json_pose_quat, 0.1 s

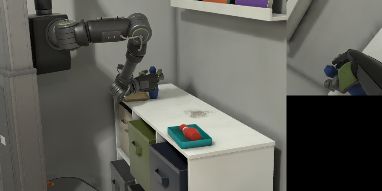R 502 -76 118, 73 67 16, 68 -73 -6, 46, tips 16 20 113, 26 82 113, 7 81 114, -12 46 64, -26 44 58. Camera -742 -1693 546, 57 78 -25, 80 -60 -4
{"arm": {"position": [0.502, -0.076, 0.118], "rotation": [0.296, -0.613, -0.216, -0.700], "gripper": 0.046, "thumb": [0.016, 0.020, 0.113], "index": [0.026, 0.082, 0.113], "middle": [0.007, 0.081, 0.114], "ring": [-0.012, 0.046, 0.064], "little": [-0.026, 0.044, 0.058]}}

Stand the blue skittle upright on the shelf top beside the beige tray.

{"arm": {"position": [0.502, -0.076, 0.117], "rotation": [0.297, -0.614, -0.214, -0.699], "gripper": 0.048, "thumb": [0.016, 0.019, 0.113], "index": [0.026, 0.087, 0.113], "middle": [0.007, 0.080, 0.114], "little": [-0.025, 0.044, 0.058]}}
